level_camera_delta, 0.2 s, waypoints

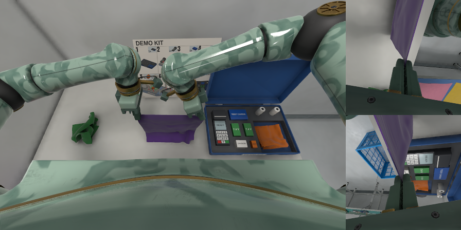R 106 446 222, 46 86 -21, 0 23 97, 2. L -129 446 223, -1 97 -24, 1 -24 -97, 2. Base. Head 0 63. Camera 671, 0 89 45, 100 0 0

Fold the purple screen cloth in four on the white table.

R501509520502501502502 L500509520502500500498 B500500500
